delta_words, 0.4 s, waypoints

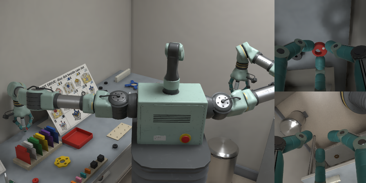R 539 733 1376, 1 100 0, -100 1 0, 30, tips 0 -23 147, 20 11 146, -20 12 146. L -611 945 1342, 1 100 0, -99 1 14, 22, tips 0 18 146, 17 -10 146, -17 -10 146. Base. Camera 1004, 1 47 88, 100 -1 0

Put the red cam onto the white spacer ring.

R right 0 tipaway 0t500500500i500500500m500500500 L right 3 up 162 away 2 tipaway 0 close 15t500496499i495503498m504502498 B500500500
